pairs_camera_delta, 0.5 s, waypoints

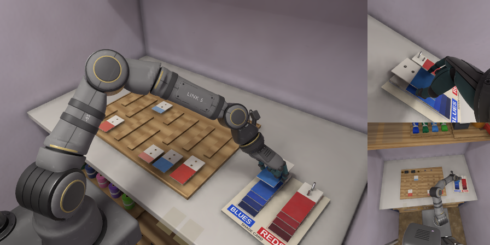R 246 141 753, 23 64 73, 69 42 -59, 33, tips 13 8 105, 13 69 105, 6 38 53. Base. Camera 651, -4 -79 -62

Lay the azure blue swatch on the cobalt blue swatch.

position x=-1 y=+5 z=+4 grip=-15 thumb thumb_x=+1 thumb_y=+16 thumb_z=-2 index index_x=+1 index_y=-15 index_z=-2 middle middle_x=+0 middle_y=+0 middle_z=+0 | base forward=+0 left=+0 turn_left=+0.0
